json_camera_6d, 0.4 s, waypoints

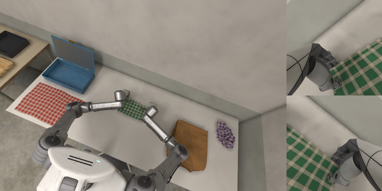R 58 139 1266, -17 53 83, 34 -76 55, 32, tips 15 27 134, 25 75 135, 7 75 135, -11 75 132. L -165 30 1290, -16 53 84, -35 76 -55, 36, tips 14 -25 134, 25 -77 136, 7 -78 135, -12 -79 131. Base. Camera 1982, 14 -47 -87
{"right": {"position": [0.058, 0.139, 1.266], "rotation": [-0.924, -0.378, 0.056, 0.344, -0.761, 0.550], "gripper": 0.032, "thumb": [0.015, 0.027, 0.134], "index": [0.025, 0.075, 0.135], "middle": [0.007, 0.075, 0.135], "ring": [-0.011, 0.075, 0.132]}, "left": {"position": [-0.165, 0.030, 1.290], "rotation": [0.924, 0.377, -0.061, -0.348, 0.762, -0.546], "gripper": 0.036, "thumb": [0.014, -0.025, 0.134], "index": [0.025, -0.077, 0.136], "middle": [0.007, -0.078, 0.135], "ring": [-0.012, -0.079, 0.131]}, "base": [0.000, 0.000, 0.000]}

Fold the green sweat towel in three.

{"right": {"position": [0.057, 0.140, 1.266], "rotation": [-0.924, -0.378, 0.056, 0.344, -0.761, 0.550], "gripper": 0.008, "thumb": [0.016, 0.046, 0.130], "index": [0.024, 0.066, 0.133], "middle": [0.006, 0.071, 0.134], "ring": [-0.011, 0.070, 0.132]}, "left": {"position": [-0.165, 0.032, 1.290], "rotation": [0.924, 0.378, -0.061, -0.348, 0.761, -0.547], "gripper": 0.031, "thumb": [0.015, -0.027, 0.134], "index": [0.025, -0.074, 0.136], "middle": [0.007, -0.076, 0.135], "ring": [-0.012, -0.075, 0.131]}, "base": [0.000, 0.000, 0.000]}
